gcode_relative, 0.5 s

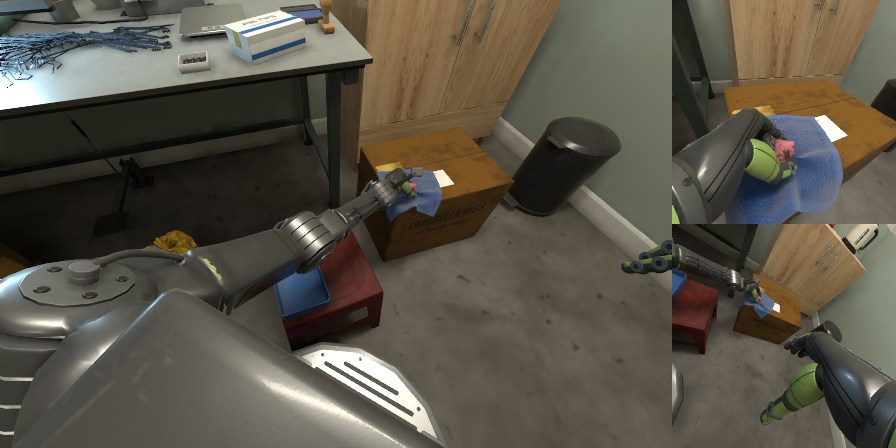R 344 -251 686, 0 1 -100, 91 41 0, 96, tips 15 -12 123, 21 106 124, 4 106 125, -13 107 122, -28 104 102. L 738 98 359, 48 -54 -70, -80 -59 -9, 13, tips 15 -25 125, 15 -62 126, 6 -43 75, -10 -40 67, -21 -39 60. Camera 86 33 982, 53 28 -80, 46 -89 0

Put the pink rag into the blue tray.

T2 G91 G1 X0.0 Y0.0 Z0.0 A0.0 B0.0 C0.0 S0.2
T2 M100 (thumb) 0.5 -8.0 0.2
T2 M100 (index) 1.8 9.5 -0.2
